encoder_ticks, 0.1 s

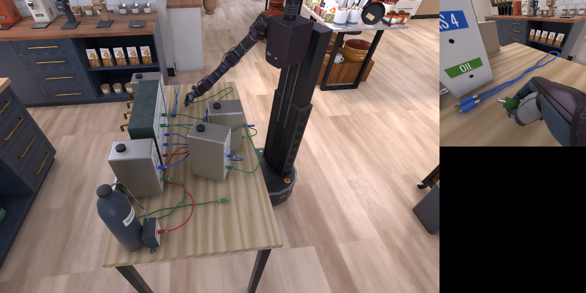R joints 18 36 -39 79 -4 -58 139, 539 -299 892, 60 24 -76, 17 -97 -17, 0, tips 8 35 102, 15 39 102, 5 38 52, -9 36 47, -18 36 43. Torso joints 852. Base. Camera 947 964 1830, -32 -62 -71, -88 47 0
2255,2455,1609,2952,1997,1389,3631,0,8,35,102,15,39,102,5,38,52,-9,36,47,-18,36,43,852,0,0,2048

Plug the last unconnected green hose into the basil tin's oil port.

2221,2459,1581,2953,1876,1418,3642,0,16,58,90,20,18,90,6,38,53,-9,35,47,-18,36,43,852,0,0,2048
